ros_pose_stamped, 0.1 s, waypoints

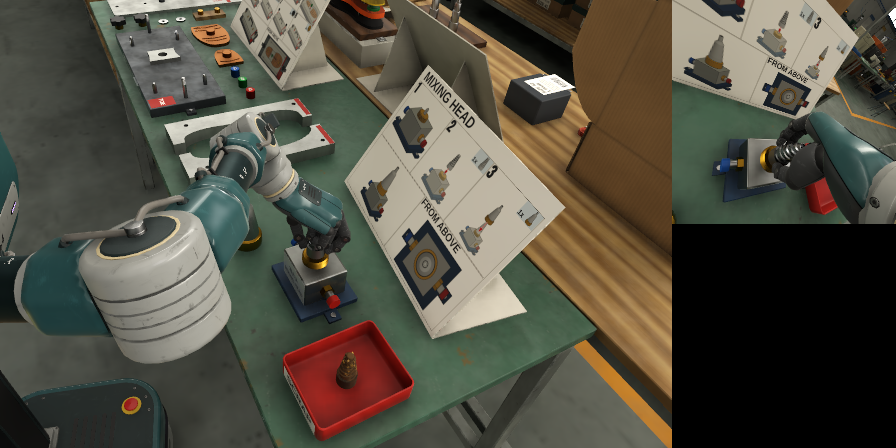R 553 -8 110, 0 1 -100, 97 -26 0, 25, tips 14 27 124, 23 66 124, 6 67 125, -10 43 56, -22 42 51. Camera 421 -574 723, 20 69 -70, 98 -21 7
pose: {position: {x: 0.5527, y: -0.0078, z: 0.1103}, orientation: {x: -0.793, y: -0.609, z: -0.004, w: 0.001}}
gripper: {position: 0.0245}
thumb: {thumb_x: 0.0141, thumb_y: 0.0271, thumb_z: 0.1236}
index: {index_x: 0.0235, index_y: 0.0659, index_z: 0.1245}
middle: {middle_x: 0.0065, middle_y: 0.0673, middle_z: 0.1250}
ring: {ring_x: -0.0097, ring_y: 0.0433, ring_z: 0.0557}
little: {little_x: -0.0220, little_y: 0.0420, little_z: 0.0508}

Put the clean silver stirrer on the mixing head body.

pose: {position: {x: 0.5528, y: -0.0082, z: 0.1083}, orientation: {x: -0.794, y: -0.608, z: -0.003, w: 0.002}}
gripper: {position: 0.0102}
thumb: {thumb_x: 0.0170, thumb_y: 0.0472, thumb_z: 0.1176}
index: {index_x: 0.0223, index_y: 0.0579, index_z: 0.1226}
middle: {middle_x: 0.0061, middle_y: 0.0573, middle_z: 0.1213}
ring: {ring_x: -0.0098, ring_y: 0.0429, ring_z: 0.0557}
little: {little_x: -0.0214, little_y: 0.0412, little_z: 0.0513}
